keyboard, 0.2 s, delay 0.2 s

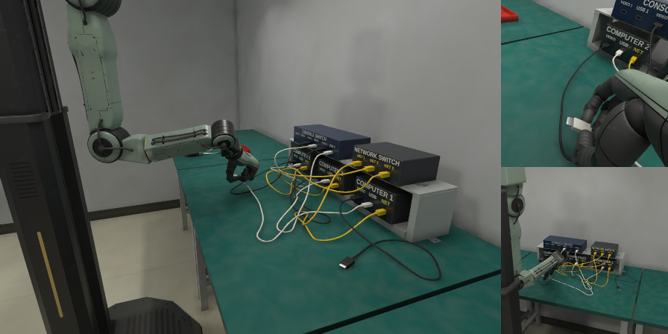R -53 367 995, -23 93 28, 78 0 63, 0, tips 22 42 127, 27 70 131, 8 45 114, -14 52 67. Base. Camera 1211, -1 30 95, 100 2 0

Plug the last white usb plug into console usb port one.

> d12 r19 w18 e10
